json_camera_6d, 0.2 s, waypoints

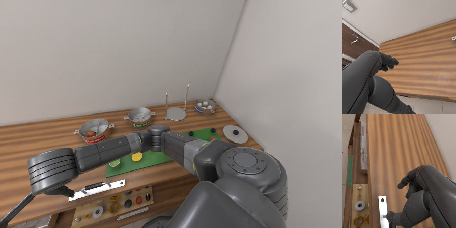R -356 250 373, -5 76 65, -96 -22 18, 33, tips 15 14 124, 15 80 125, 7 44 74, -10 40 66, -21 39 60. L -488 45 83, -4 76 65, 72 48 -51, 96, tips 15 12 123, 21 -106 124, 4 -106 125, -13 -107 122, -28 -104 102. Base. Head -46 38. Camera 544, 5 -76 -65
{"right": {"position": [-0.356, 0.250, 0.373], "rotation": [-0.279, 0.612, -0.739, -0.959, -0.215, 0.184], "gripper": 0.033, "thumb": [0.015, 0.014, 0.124], "index": [0.015, 0.080, 0.125], "middle": [0.007, 0.044, 0.074], "ring": [-0.010, 0.040, 0.066], "little": [-0.021, 0.039, 0.060]}, "left": {"position": [-0.488, 0.045, 0.083], "rotation": [0.695, -0.445, 0.565, 0.717, 0.478, -0.507], "gripper": 0.096, "thumb": [0.015, 0.012, 0.123], "index": [0.021, -0.106, 0.124], "middle": [0.004, -0.106, 0.125], "ring": [-0.013, -0.107, 0.122], "little": [-0.028, -0.104, 0.102]}, "base": [0.000, 0.000, 0.000], "head": [-0.801, 0.660]}

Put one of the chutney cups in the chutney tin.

{"right": {"position": [-0.356, 0.250, 0.373], "rotation": [-0.280, 0.612, -0.740, -0.959, -0.215, 0.185], "gripper": 0.033, "thumb": [0.015, 0.014, 0.124], "index": [0.015, 0.080, 0.125], "middle": [0.007, 0.044, 0.074], "ring": [-0.010, 0.041, 0.065], "little": [-0.021, 0.039, 0.059]}, "left": {"position": [-0.488, 0.045, 0.083], "rotation": [0.696, -0.444, 0.565, 0.717, 0.478, -0.508], "gripper": 0.096, "thumb": [0.015, 0.012, 0.123], "index": [0.021, -0.106, 0.124], "middle": [0.004, -0.106, 0.125], "ring": [-0.013, -0.107, 0.122], "little": [-0.028, -0.104, 0.102]}, "base": [0.002, 0.006, -0.060], "head": [-0.799, 0.661]}
